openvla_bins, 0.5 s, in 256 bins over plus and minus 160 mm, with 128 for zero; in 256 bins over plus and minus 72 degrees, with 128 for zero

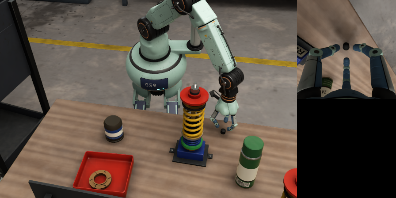R 330 111 1456, 4 75 66, 100 -9 4, 40, tips 0 -28 147, 24 14 147, -24 14 146. Base. Camera 1097, -4 -76 -65

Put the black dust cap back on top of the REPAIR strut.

129 146 140 128 128 128 52 128 133 127 122 125 126 133 125 127 128 128 128
